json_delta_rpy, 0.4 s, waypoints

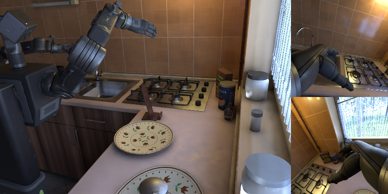R 376 -463 528, 82 7 -57, 9 -100 1, 70, tips 13 -2 105, 18 80 106, 3 81 105, -10 81 102, -24 82 89. L 487 43 396, 34 -77 -54, -94 -33 -13, 81, tips 13 10 103, 18 -89 104, 3 -89 105, -11 -90 102, -24 -88 86. Camera -641 -879 681, 84 37 -40, 37 -93 -7

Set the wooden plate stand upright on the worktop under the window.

{"right": {"position": {"x": 16.9, "y": 10.6, "z": -29.3}, "rotation": {"roll": 1.0, "pitch": 5.8, "yaw": 19.6}, "grip": 0.50, "thumb": {"thumb_x": 0.0, "thumb_y": 14.6, "thumb_z": 0.1}, "index": {"index_x": 0.0, "index_y": -12.6, "index_z": 0.1}, "middle": {"middle_x": 0.0, "middle_y": -13.4, "middle_z": 0.0}, "ring": {"ring_x": 0.0, "ring_y": -15.3, "ring_z": 0.0}, "little": {"little_x": 1.0, "little_y": -13.4, "little_z": 2.9}}, "left": {"position": {"x": 0.2, "y": -1.4, "z": 0.0}}}
